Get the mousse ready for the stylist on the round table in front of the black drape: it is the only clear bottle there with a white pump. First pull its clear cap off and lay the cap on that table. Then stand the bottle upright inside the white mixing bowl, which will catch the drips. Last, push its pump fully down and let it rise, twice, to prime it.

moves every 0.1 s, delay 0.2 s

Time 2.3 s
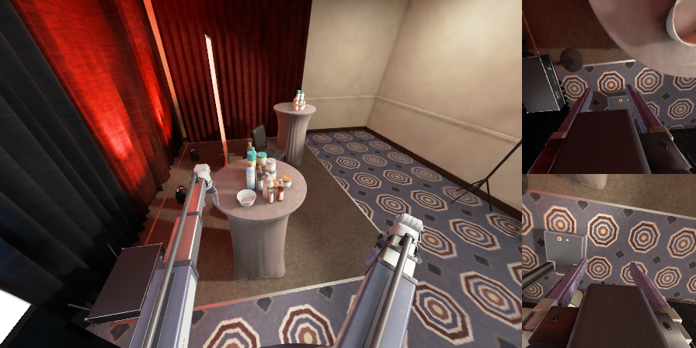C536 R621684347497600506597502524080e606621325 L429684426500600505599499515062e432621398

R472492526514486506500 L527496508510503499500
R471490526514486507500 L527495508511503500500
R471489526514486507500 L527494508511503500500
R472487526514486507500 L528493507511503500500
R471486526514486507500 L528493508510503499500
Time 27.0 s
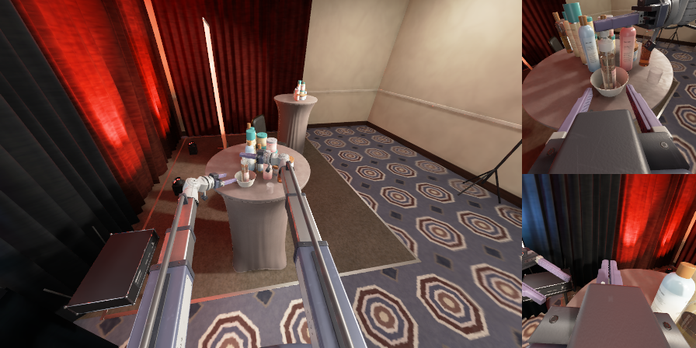C536 R470623467405503531531500595002e531621423 L458644440552536577583500444064e430621368

hold
hold
hold
hold
hold
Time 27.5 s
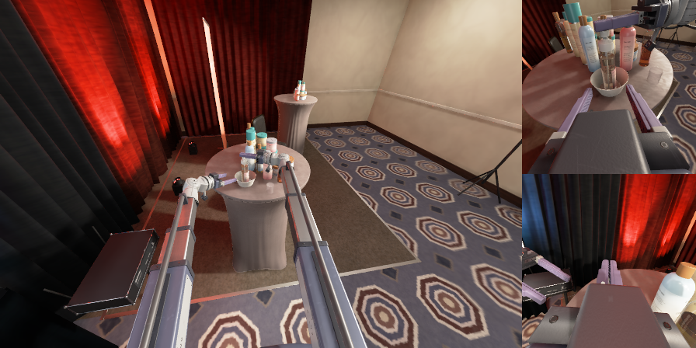C536 R470623467405503531531501595002e531621423 L458644440552536577583500444064e430621368

hold
hold
hold
hold
hold
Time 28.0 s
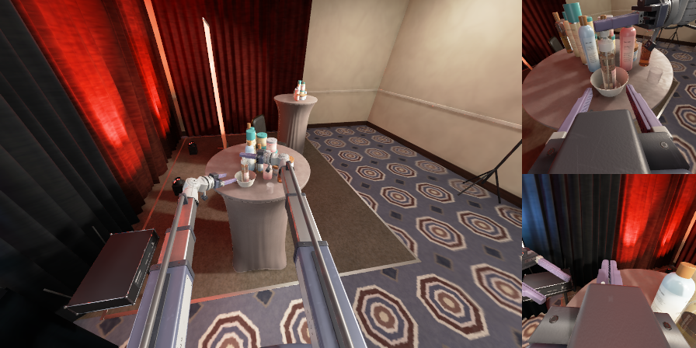C536 R470623467405503531531501595002e531621423 L458644440552536577583500444064e430621368

R500500502500500500500
R501495502501500502500
R502490502502500504500
R506485500503500506540
R516480496503500508540
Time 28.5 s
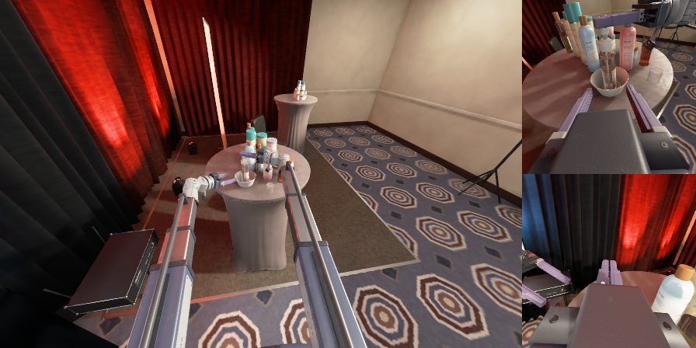C536 R470621467405500531531500595002e531621422 L458644440552537577583500444064e430621368

R527476491503500510540
R538479486503500508540
R546484484502500506540
R546490484501500503536
R541493485501500502500
